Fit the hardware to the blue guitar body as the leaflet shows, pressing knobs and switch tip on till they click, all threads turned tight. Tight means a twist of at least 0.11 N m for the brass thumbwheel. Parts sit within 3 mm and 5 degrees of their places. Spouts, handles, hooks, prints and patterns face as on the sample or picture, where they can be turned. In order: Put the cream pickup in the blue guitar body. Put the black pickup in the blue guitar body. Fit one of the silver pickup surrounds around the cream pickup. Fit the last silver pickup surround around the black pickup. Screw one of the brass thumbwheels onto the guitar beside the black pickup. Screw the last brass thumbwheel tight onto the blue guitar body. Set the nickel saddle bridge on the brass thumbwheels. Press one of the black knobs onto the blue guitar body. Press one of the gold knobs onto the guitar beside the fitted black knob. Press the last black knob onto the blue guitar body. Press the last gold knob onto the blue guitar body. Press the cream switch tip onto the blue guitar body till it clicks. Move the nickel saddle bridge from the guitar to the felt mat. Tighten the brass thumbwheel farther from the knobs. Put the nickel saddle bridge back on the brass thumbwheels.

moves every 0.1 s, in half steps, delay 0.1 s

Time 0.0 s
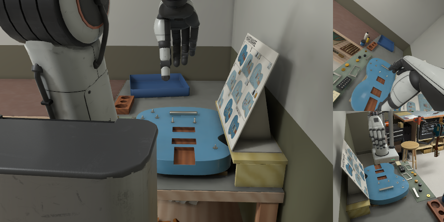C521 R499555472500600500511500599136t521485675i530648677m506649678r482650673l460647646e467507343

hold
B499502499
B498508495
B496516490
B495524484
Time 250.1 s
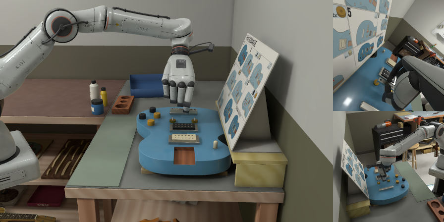C521 R515606520500600500495500400001t524550655i526580657m509564589r485560580l469560572e414532519

R500510500
R497504501500500500500
R497502501
hold
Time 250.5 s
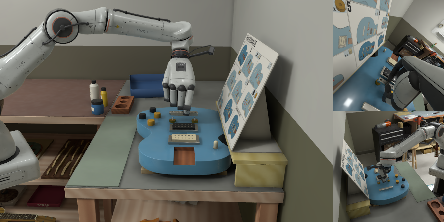C521 R515608520501600499494499400001t524550655i526580657m509564589r485560580l469560572e415533519

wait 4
R496498498
hold
hold
hold
R498500499500502500500
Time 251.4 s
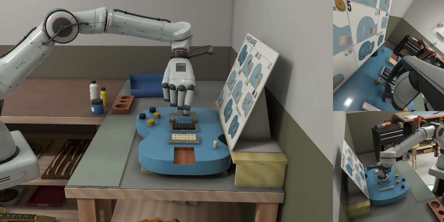C521 R515608520501600499494499400001t524550655i526580657m509564589r485560580l469560572e414533519

R498502499500506500500
R497504497502506501500
R497504497
R497502497
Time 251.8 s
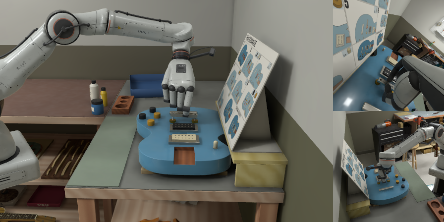C521 R515609520501600500491500400001t524550655i526580657m509564589r485560580l469560572e415534520

R496504498
R496504498
R496504498
R498506499
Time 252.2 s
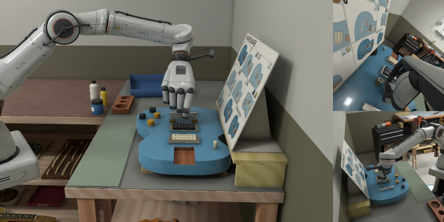C521 R515610520501600500491500400001t524550655i526580657m509564589r485560580l469560572e415534519

R498506499
R498506499
R498506499
R498506499
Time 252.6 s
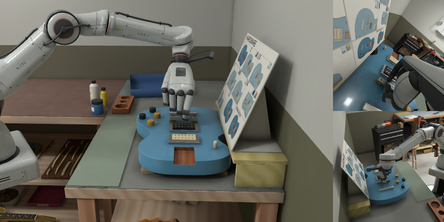C521 R515612520501600500491500400001t524550655i526580657m509564589r485560580l469560572e415534519

R498498499
hold
hold
hold
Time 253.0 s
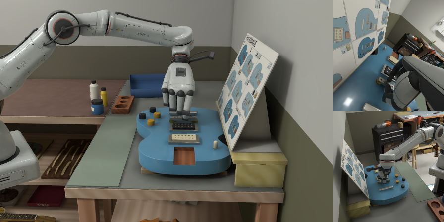C521 R515612519501600500491500400001t524550655i526580657m509564589r485560580l469560572e415534519

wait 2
R497500501t501506497i501495497
Rt500502499i500498499
Rt500499500i500501500
R498500499t500498500
Rt500497500i500503500
R498498499t500497500
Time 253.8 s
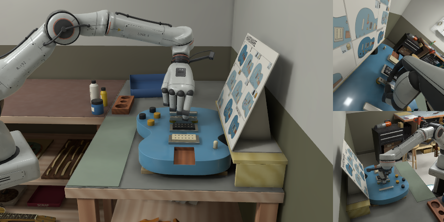C521 R515612520501600500491500400002t524549655i526581657m509564589r485560580l469560572e416534519

R498486499i499504500m500499502r500499502l500499502
R498472499i499503500m500499508r501496504l500500504
R499454497t500495500i499508500m500499508r500498508l501498505
R495442496t500489502i499512500m499500509r500499506l502497508
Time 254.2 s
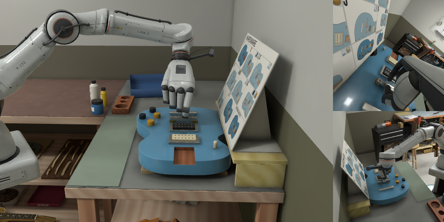C521 R515609520501600500491500400006t524546655i525585657m509562594r486558583l468559575e415533519

R488424488t499486502i498514500m499500508r500500504l501498505
R478410480t499490501m500500507r500500503
R474400474r500500503l500500503
R472406473t500499498r500500503
